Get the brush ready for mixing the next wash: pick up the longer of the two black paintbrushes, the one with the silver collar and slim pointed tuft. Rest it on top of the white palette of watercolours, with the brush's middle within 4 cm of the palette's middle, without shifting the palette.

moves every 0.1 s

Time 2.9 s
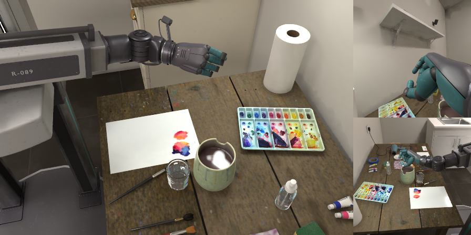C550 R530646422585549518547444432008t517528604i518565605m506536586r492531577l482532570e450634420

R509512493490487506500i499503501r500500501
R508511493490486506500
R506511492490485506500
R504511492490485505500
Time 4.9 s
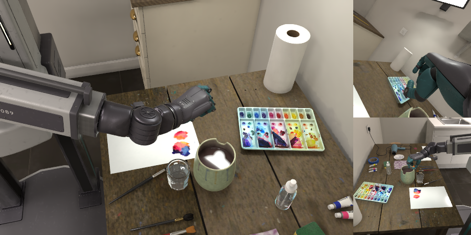C550 R514672402540583538560445558008t517528604i518567605m506536587r492531578l481532571e455639368

R477511486492484497500
R476511486493484497500
R475512486492483497500
R475513486492483497500
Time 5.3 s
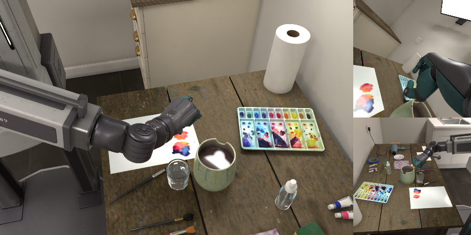C550 R503677397536586537540450577008t517528604i518567605m506536587r492531578l481532571e453641360

R475514486492484497500
R475515486492484497500
R475515486492484497500
R476516486491485496500
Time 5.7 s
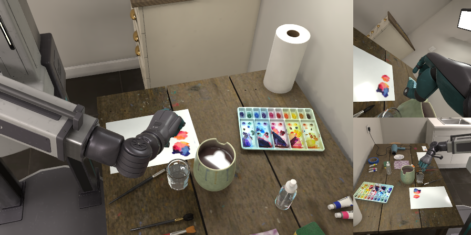C550 R493683392533587536520457588008t517528604i518567605m506536587r492531578l481532571e451643354

R477517486491485496500
R479518487491484496500
R481519487490485496500
R482520487490485496500
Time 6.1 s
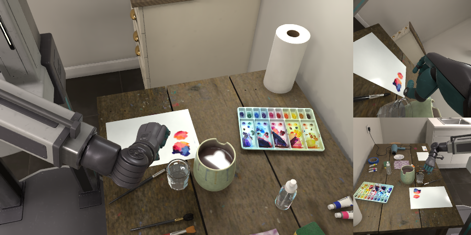C550 R483692385532590530493470595008t517528604i518567605m506536587r492531578l481532571e449646350

R484520487491485495500
R486521487491485495500
R487521488490485495500
R490522488491485494500
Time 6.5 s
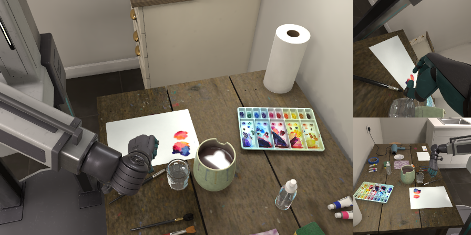C550 R477702380533591526468485594008t517528604i518567605m506536587r492531578l481532571e449650349

R491522487492485493500
R493521488493486494500
R495519489495487494500
R496516491496489495500
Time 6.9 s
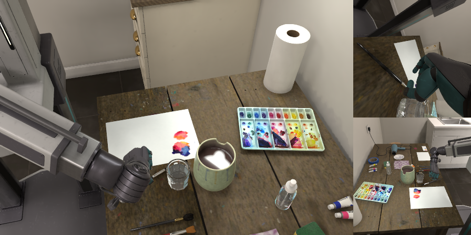C550 R474711375537589526448497586008t517528604i518567605m506536587r492531578l481532571e450655348

R497512493497492497500
R498507496499495498500
hold
hold
hold
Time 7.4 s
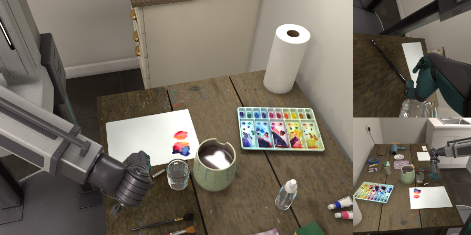C550 R474714374538589526443500582008t517528604i518567605m506536587r492531578l481532571e451658347

hold
hold
R499499498
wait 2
R500501499
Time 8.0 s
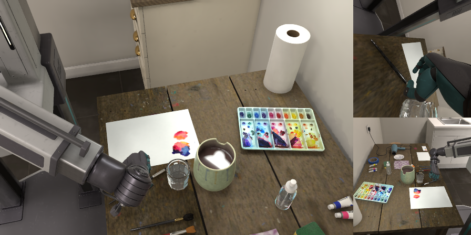C550 R474714374538589526443500582008t517528604i518567605m506536587r492531578l481532571e451658347

R500506498
R500511498
R500515498499500500500
R500516498
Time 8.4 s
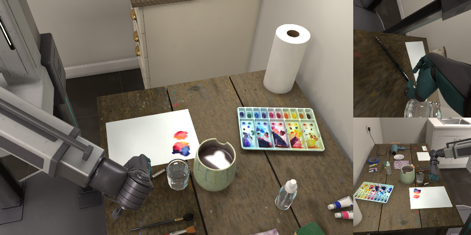C550 R474718374538589526443500582008t517528604i518567605m506536587r492531578l481532571e452661347

R500512499
R499508499
hold
hold
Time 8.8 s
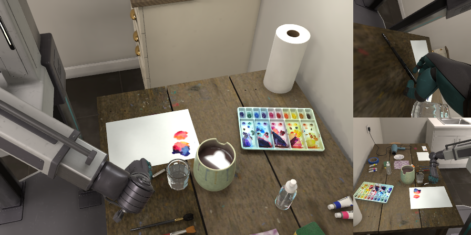C550 R474723373538589526443500582008t517528604i518567605m506536587r492531578l481532571e452665347

R500499499t500501500i500498499
Rt501505500i501495499
hold
Rt500504500i501495499
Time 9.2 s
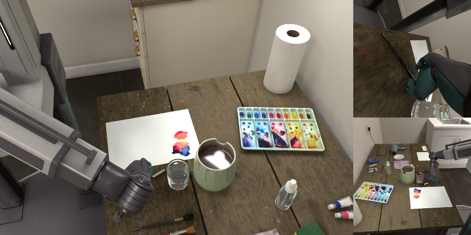C550 R474722373538589525443501582002t518532604i519563604m506536587r492531578l481532571e452665347

Ri500496499
Ri500496499
Rt500502500i501496499
Rt500503500i501496499
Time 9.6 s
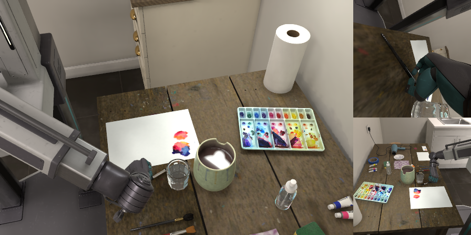C550 R474722373538589525443501582000t517535604i519558603m506536587r492531578l481532571e452665347

Rt500504500i500496499
Rt500501500i499500500
Rt500502498i500499499m501500499r500500498l501500499
Rt501503497i501497498m501498496r500499496l502499496
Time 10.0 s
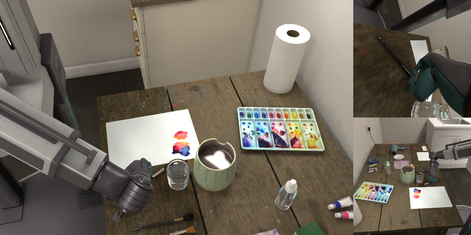C550 R474722373538589525443501582000t517537604i519557603m506536586r492531577l482532570e452665347

Rt501503498r500499496
R499496499t501503499i501496499m500498496r500499496l502499496
R499492499t500503498m500498496r500499496l502499496
R499487499m500498496r500499496l501500496
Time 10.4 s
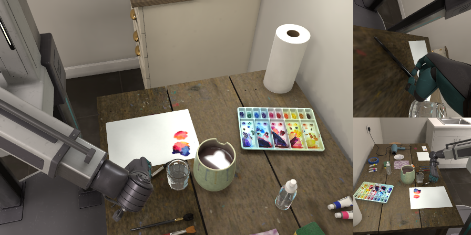C550 R474720373538589525443501582000t518537604i520556603m507533581r492530573l483530564e452663347

R500483499m500499496r500499496l501500497
R500481499i500496498m500499496r500499496l501500498
R499483499m500499496r500499496l501500498
R499490499
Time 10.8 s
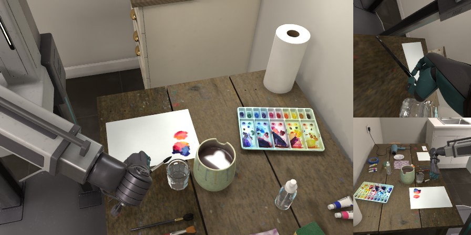C550 R474713373538589525443501582000t518537604i519556603m507532576r492528569l484530560e451657347

Rm500500497r500500497l500501499
hold
hold
R500496506m500501499r499500498
R501491515
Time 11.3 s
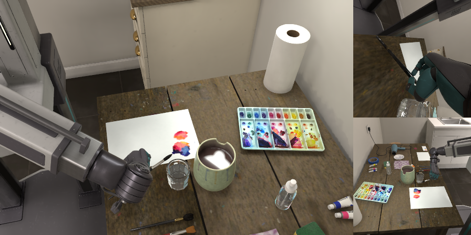C550 R474712375538589526443501582000t518537604i519556603m507532573r492529567l483531559e451656348

R502487525500503500500
R504483533501506499500
R510481537501510499500
R516481538501513500500
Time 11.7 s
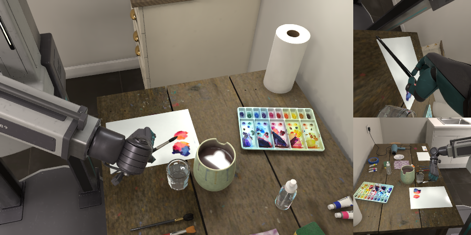C550 R478704390540589521453501588000t518537604i519556603m507533573r492529567l483531559e450650359

R524484537501515499500
R531486534501516499500
R537490528501516499500
R541493522501516498500
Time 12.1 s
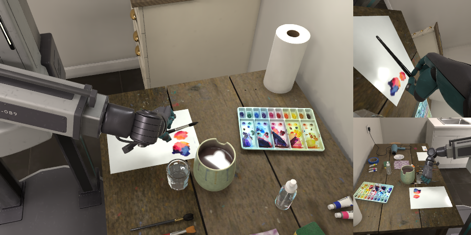C550 R493700404544589510475501597000t518537604i519556603m507533573r492529567l483531559e455645372

R544496518501516498500
R546498514501517499500
R547499512501517499500
R546499512501516498500
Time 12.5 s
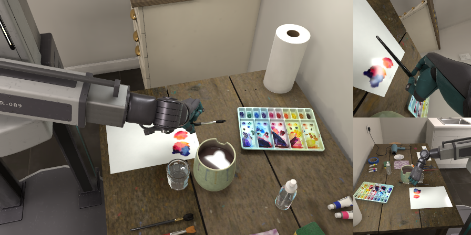C550 R513699411546589499500501600000t518537604i519556603m507533573r492529567l483531559e468646381

R547499512501516498500
R547499511500517499500
R547500511500517499500
R548500511500516498500
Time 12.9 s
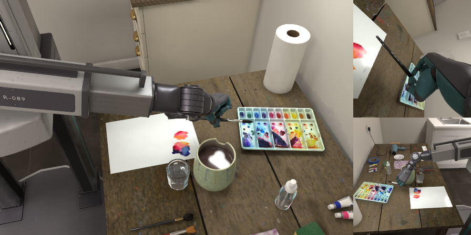C550 R534700416544589488524501597000t518537604i519556603m507533573r492529567l483531559e482646390

R548500509500516498500
R548501508500517498500
R548504506501517498500
R548505504501516499500t500504498i501496498r500501498l501500500
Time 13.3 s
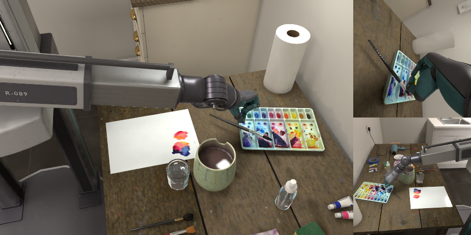C550 R555701419541589478548500588000t518539602i520553602m507533573r492529567l483531559e498648399

R548507501500516499500t500503500i500497499
R546510498500516499500t500503500r500501498
R542512496500513499500t500503499
R532510496499509498500t500503499i500497498r500500498
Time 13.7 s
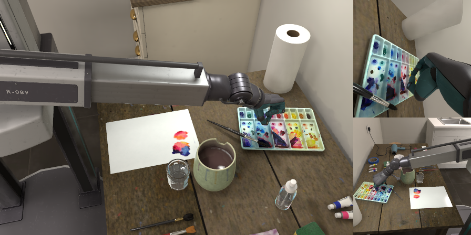C550 R574706418535589470565500576000t518541603i520552602m507533573r492529566l483531558e515653405

R515505497i501497498
R503500498500501499500
Rt500502500i500499499m500500502r499500500l501500502
R500499498m500500503r499500502l501500504
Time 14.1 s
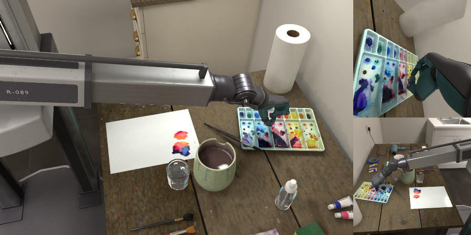C550 R576707418535588469566500575000t517541603i520553602m507533574r492529566l483531559e518654406

R499499499i500498499m500500504
Rr500500502l500500504
Rm500501502
R500499499
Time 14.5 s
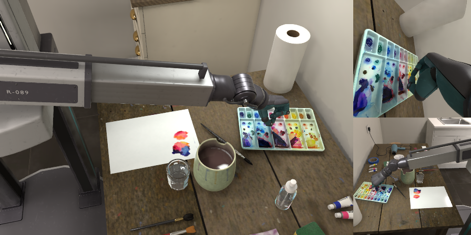C550 R576707418536588469566500575000t517541604i520553602m507533577r492529570l482530562e518654406

hold
Rm500500501
hold
hold
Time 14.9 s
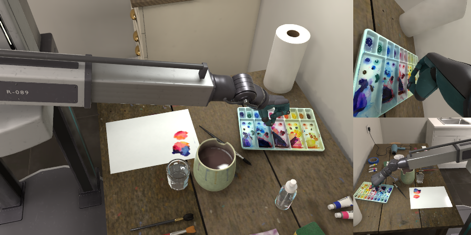C550 R576707418536588469566500575000t517541604i520553602m507533578r492529570l482531563e518654406

hold
Rt500501499i500499499
hold
R492499496500501500500t500499500i500501500m500501502r500501501l501501502
R483500493t500494501i499507502m500501503r500501503l500501505
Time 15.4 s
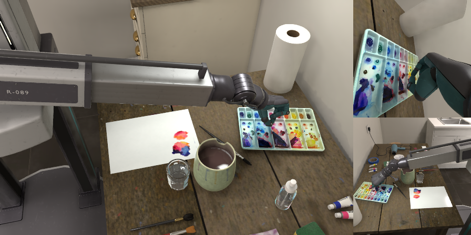C550 R575707418535588468567500574000t517541603i520553603m507534579r492530570l482531563e517654406

R471501489500502499500t500491499i498513502r500500505l500501506
R460501485499503499500t500491500i498512502m499501503r499500505l500501506
R453502483499503499500t501492502m499501503r499501503
R450505483499503500500t500495501m500501503r500501502
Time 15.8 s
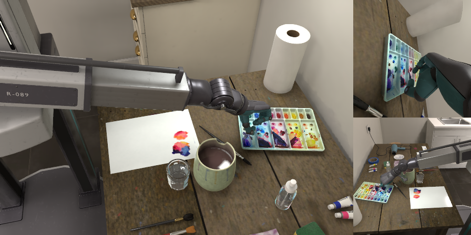C550 R559708412536587466569499572005t517530604i518566605m506535583r491530577l482532569e500655402

R452508483499503500500m500501503r500501501
R457510485499503500500m500501503
R467511488
R477510492500501500500
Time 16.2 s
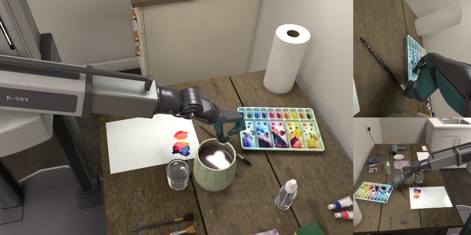C550 R540712406535587464572500569009t517528604i518567605m506536586r491531578l482532570e481658398

R487506495500501500500
hold
R499500499
hold
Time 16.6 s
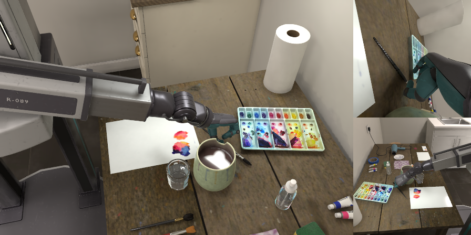C550 R537714405535586464573500569009t517528604i518567605m506536586r491531578l482532570e478660397

hold
R500504500
R500511500
R499515500
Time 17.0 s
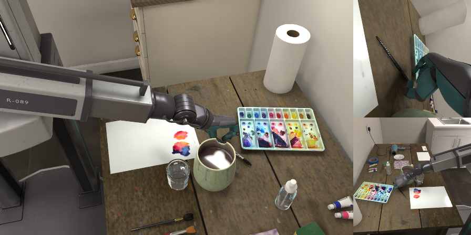C550 R537717405535587464573500569009t517528604i518567605m506536586r491531578l482532570e479662397

R499515500500500501500
R499512500
R499509499
R499504499
